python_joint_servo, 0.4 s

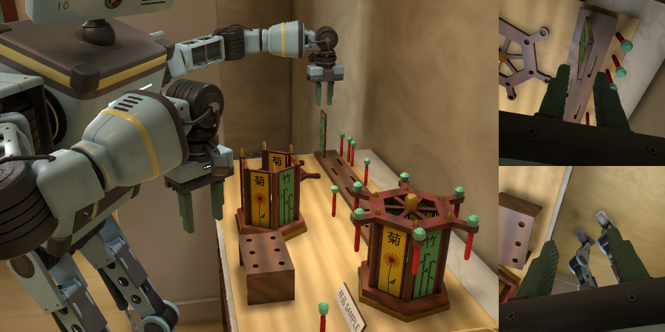R joints 109 50 -75 121 95 -102 99, 411 -218 266, 0 0 -100, -48 -88 0, 52. L joints 125 76 -104 61 -86 91 -77, 440 680 226, -1 -1 -100, 87 49 -1, 26. Torso joints 452. Base. Camera 743 -874 683, -32 86 -40, 94 34 -3
right.servo_j([1.900, 0.881, -1.316, 2.105, 1.666, -1.781, 1.730])
right.gripper.move(0.052)
left.servo_j([2.181, 1.331, -1.820, 1.061, -1.509, 1.595, -1.335])
left.gripper.move(0.026)
torso.move(0.452)
base.move(0.000, 0.000, 0.000)

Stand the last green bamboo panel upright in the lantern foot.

left.servo_j([2.147, 1.328, -1.824, 1.044, -1.500, 1.555, -1.378])
